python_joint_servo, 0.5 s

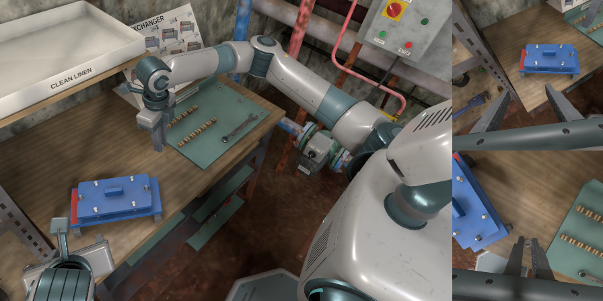R joints 92 26 -85 92 91 -96 -120, 639 -105 136, 0 -1 -100, 11 -99 1, 16. L joints 70 69 -56 132 -103 70 27, 568 266 199, 52 -37 -77, -58 -82 0, 76. Torso joints 636. Base. Camera 231 381 848, 24 -61 -75, -87 -48 11
right.servo_j([1.600, 0.452, -1.492, 1.604, 1.597, -1.670, -2.096])
right.gripper.move(0.016)
left.servo_j([1.221, 1.201, -0.986, 2.303, -1.805, 1.218, 0.474])
left.gripper.move(0.076)
torso.move(0.636)
base.move(0.000, 0.000, 0.000)

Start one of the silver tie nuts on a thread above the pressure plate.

right.servo_j([1.570, 0.193, -1.492, 1.376, 1.548, -1.647, -2.702])
right.gripper.move(0.009)
left.servo_j([1.222, 1.200, -0.986, 2.304, -1.806, 1.218, 0.477])
